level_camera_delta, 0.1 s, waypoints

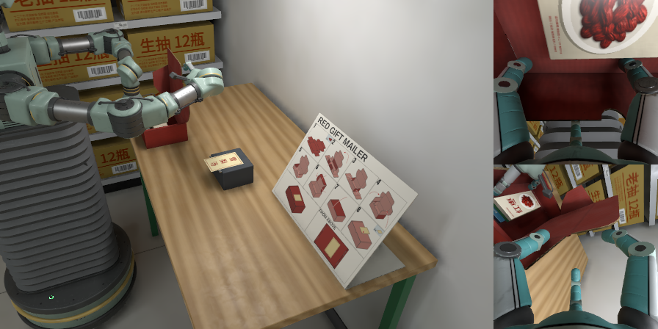R -204 586 1338, -39 37 84, 64 -54 54, 88, tips 0 -53 147, 45 26 146, -45 26 146. L -458 809 1405, -7 100 -3, 80 4 -60, 137, tips 0 76 146, 66 -40 146, -66 -38 147. Base. Camera 828, 0 58 82, 100 0 0

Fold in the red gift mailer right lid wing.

R495500515500500501499t500499500i500501500m500500500 L499512501498500504497t500500500i499508502m501500500 B500500499
